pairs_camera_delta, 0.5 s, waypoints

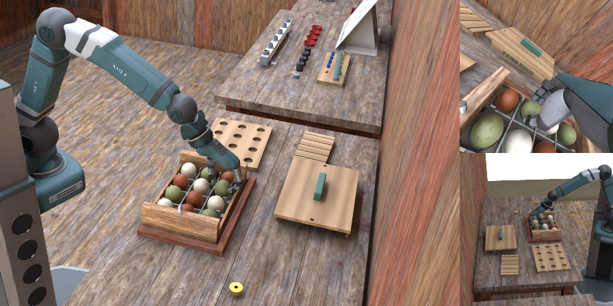R -16 81 1349, -5 80 60, 92 27 -29, 33, tips 15 22 124, 21 69 125, 4 71 125. Base. Camera 858, 6 -84 -54

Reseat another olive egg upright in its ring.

position x=+0 y=-3 z=-4 rotation rx=+2.5 ry=+5.2 rz=+1.5 grip=-15 thumb thumb_x=+0 thumb_y=+8 thumb_z=-1 index index_x=+0 index_y=-5 index_z=-1 middle middle_x=+0 middle_y=-4 middle_z=-1 | base forward=+0 left=+0 turn_left=+0.0
